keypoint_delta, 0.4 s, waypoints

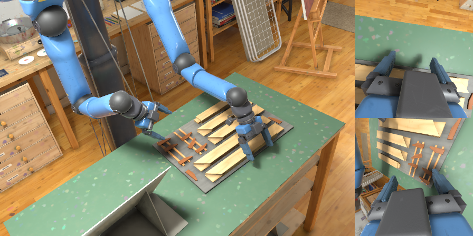R -148 864 965, 55 79 29, -31 51 -81, 94. L 204 964 891, 33 85 -42, -79 1 -62, 94. Base. Camera 1028, -7 65 75, 99 11 0

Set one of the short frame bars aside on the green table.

R500500500 L494540507 B500500500
